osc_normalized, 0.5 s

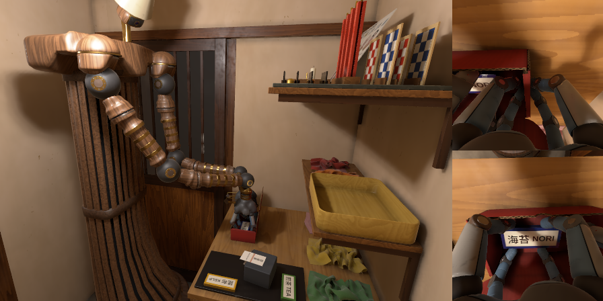R 618 106 855, 0 0 -100, 71 71 0, 76, tips 0 -48 178, 50 0 178, -1 48 178, -50 1 178. L 628 237 853, 24 1 -97, -69 70 -17, 12, tips 0 17 177, 15 -2 177, 1 -14 178, -16 2 177. Base. Camera 814 -1073 1624, -25 93 -26, 97 26 2

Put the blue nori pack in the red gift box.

[0.006, 0.002, -0.078, 0.000, 0.000, 0.000, 0.37, 0.000, 0.000, 0.000, 0.000, 0.000, 0.000, 0.000, 0.000, 0.000, 0.000, 0.000, 0.000, 0.000, 0.000, 0.000, 0.000, 0.000, 0.000, 1.00, 0.000, 0.000, 0.000, 0.000, 0.000, 0.000, 0.000, 0.000, 0.000, 0.000, 0.000, 0.000, 0.000, 0.000, 0.000]
